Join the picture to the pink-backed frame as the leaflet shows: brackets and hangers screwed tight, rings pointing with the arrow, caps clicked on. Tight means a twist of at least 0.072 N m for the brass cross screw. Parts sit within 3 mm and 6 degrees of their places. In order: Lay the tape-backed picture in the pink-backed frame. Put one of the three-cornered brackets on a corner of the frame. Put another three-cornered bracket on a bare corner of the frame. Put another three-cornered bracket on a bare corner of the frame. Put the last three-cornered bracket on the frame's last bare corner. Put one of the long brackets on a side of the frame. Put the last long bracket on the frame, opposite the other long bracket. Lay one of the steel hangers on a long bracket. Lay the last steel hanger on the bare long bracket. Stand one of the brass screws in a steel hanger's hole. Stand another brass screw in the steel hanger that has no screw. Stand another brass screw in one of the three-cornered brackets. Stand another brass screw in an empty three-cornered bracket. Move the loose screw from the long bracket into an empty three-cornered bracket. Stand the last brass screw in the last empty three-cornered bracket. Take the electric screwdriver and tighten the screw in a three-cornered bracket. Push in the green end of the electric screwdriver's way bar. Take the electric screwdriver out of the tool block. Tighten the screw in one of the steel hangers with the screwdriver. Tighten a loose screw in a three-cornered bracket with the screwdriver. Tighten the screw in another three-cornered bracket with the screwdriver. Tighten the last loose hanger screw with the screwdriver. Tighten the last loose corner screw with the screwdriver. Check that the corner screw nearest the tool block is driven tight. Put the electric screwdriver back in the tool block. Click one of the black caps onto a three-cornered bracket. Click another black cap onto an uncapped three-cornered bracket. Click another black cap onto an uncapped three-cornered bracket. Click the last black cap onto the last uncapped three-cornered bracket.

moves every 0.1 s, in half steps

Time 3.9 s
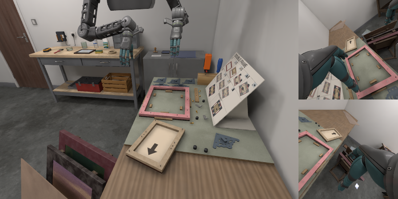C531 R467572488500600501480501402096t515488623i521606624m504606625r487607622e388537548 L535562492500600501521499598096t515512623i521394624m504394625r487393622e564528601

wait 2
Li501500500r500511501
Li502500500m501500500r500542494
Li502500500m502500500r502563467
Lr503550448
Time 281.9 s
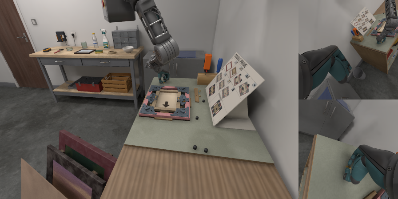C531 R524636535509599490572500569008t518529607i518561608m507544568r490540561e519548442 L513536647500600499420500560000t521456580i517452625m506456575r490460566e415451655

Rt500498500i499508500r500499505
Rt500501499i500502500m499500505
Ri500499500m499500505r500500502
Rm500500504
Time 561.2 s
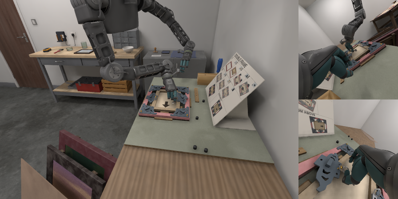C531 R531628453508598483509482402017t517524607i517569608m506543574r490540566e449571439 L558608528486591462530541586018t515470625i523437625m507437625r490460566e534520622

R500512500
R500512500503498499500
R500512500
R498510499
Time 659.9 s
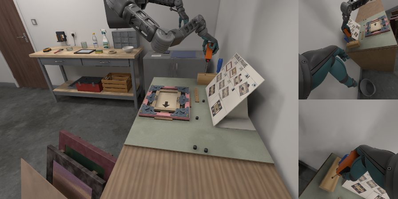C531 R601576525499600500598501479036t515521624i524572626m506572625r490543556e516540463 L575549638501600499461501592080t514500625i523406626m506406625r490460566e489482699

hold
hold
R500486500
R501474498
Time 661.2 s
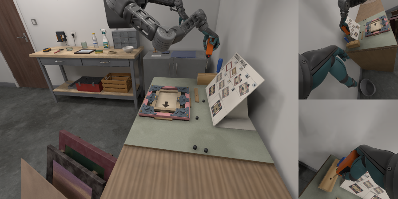C531 R601569524499600500598501479036t515521624i524572626m506572625r490543556e517538462 L574549638501600500461501592080t514500625i523406626m506406625r490460566e489482699

B500479498
B500479497
hold
R501498506
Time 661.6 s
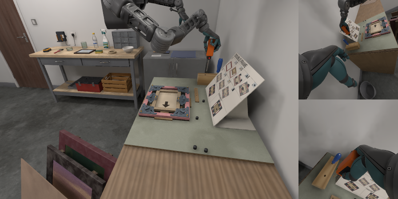C531 R600569516499600500598501478036t515521624i524572626m506572625r490543556e515538455 L573549629501600499462501592080t514500625i523406626m506406625r490460566e488482691

hold
hold
hold
hold
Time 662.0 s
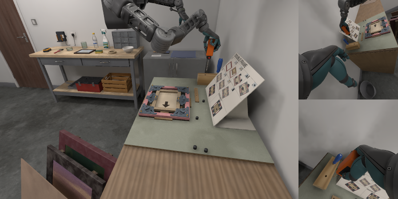C531 R600569517499600500598501478036t515521624i524572626m506572625r490543556e515538455 L574549630501600499461501592080t514500625i523406626m506406625r490460566e488482692

hold
hold
R482502480500496500500
R459508460500492500500
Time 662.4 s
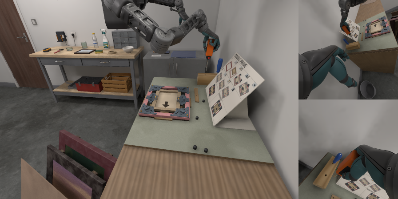C531 R597569515499600500598501480036t515521624i524572626m506572625r490543556e514538454 L574549631501600500461501592080t514500625i523406626m506406625r490460566e488482692

R441514438500488500500
R432516432501484498500
R427516426501480498500
R425518425500480500500e410480412
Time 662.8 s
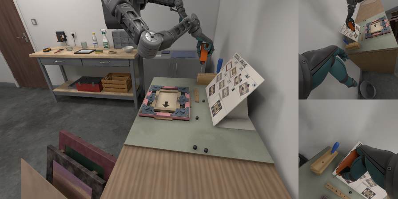C531 R583573500500600501600500492036t515521624i524572626m506572625r490543556e499539438 L574549630501600499461501592080t514500625i523406626m506406625r490460566e488482692

R425516425500480500500e408466415
R427518426502480501500
R425518425502478501500
R427518426501478498500
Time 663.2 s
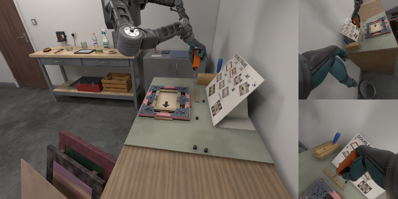C531 R567577485500600501600499507036t515521624i524572626m506572625r490543556e478531422 L574549630501600499461501592080t514500625i523406626m506406625r490460566e488482692

R427516426501480498500
R427518426502480501500
R425518425502480501500
R426518428502480501500
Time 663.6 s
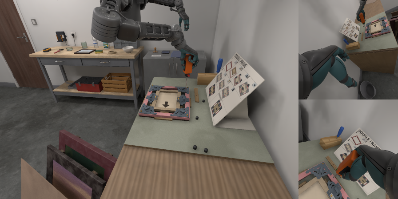C531 R552581470501600502598499522036t515521624i524572626m506572625r490543556e459514411 L574549630501600499461501592080t514500625i523406626m506406625r490460566e488482692

R432518432500482500500
R443520442501486498500
R461522461503490499500
R477522477502496501500
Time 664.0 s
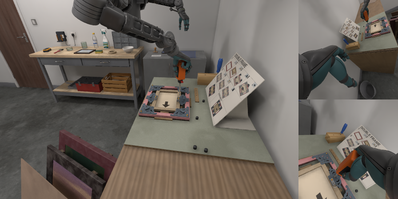C531 R541585459501600503595498531036t515521624i524572626m506572625r490543556e448498409 L573549630501600499461501592080t514500625i523406626m506406625r490460566e488482692

R491514492
hold
hold
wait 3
R501500498
